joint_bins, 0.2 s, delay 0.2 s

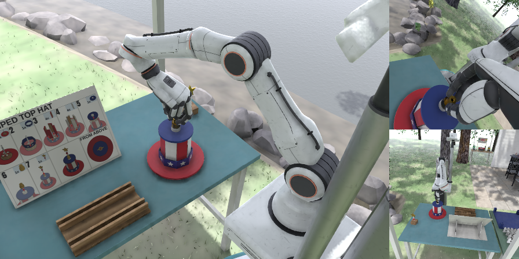R joints -11 38 76 -55 127 121, 581 43 1021, 0 -1 -100, -90 -45 0, 12, tips 20 49 176, 33 82 178, 8 82 177, -15 60 80, -31 60 72. Torso joints 573. Base. Camera -168 661 1857, 53 -51 -68, -66 -75 4

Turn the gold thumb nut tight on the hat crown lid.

139 127 129 160 119 174 0 128 128 128 128 128 128 128 127 128 128 128 128 128 128 128 128 128 128 128
